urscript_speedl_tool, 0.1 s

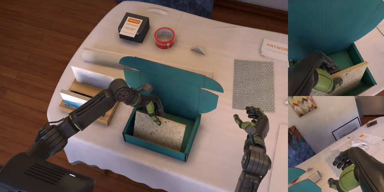R 266 1097 600, -41 47 78, 88 -1 47, 34, tips 15 22 124, 21 71 125, 4 72 125, -12 73 122, -28 74 109. L -20 1227 656, 40 72 -57, -43 -41 -81, 6, tips 15 -33 124, 21 -54 126, 4 -54 125, -12 -51 122, -28 -50 110. Base. Camera 1353, -6 85 53, 100 7 0

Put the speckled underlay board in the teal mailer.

speedl(in_tool([0.000, 0.000, 0.000, 0.00, 0.00, 0.00]), a=5) # right
rq_move(163) # right
set_thumb([0.000, 0.000, 0.000]) # right
set_index([0.000, 0.000, 0.000]) # right
set_middle([0.000, 0.000, 0.000]) # right
set_ring([0.000, 0.000, 0.000]) # right
set_little([0.000, 0.000, 0.000]) # right
speedl(in_tool([-0.001, -0.002, 0.002, 0.00, 0.00, 0.00]), a=5) # left
rq_move(255) # left
set_thumb([0.000, 0.000, 0.000]) # left
set_index([0.000, 0.000, 0.000]) # left
set_middle([0.000, 0.000, 0.000]) # left
set_ring([0.000, 0.000, 0.000]) # left
set_little([0.000, 0.000, 0.000]) # left
set_base([0.000, 0.000, 0.00])
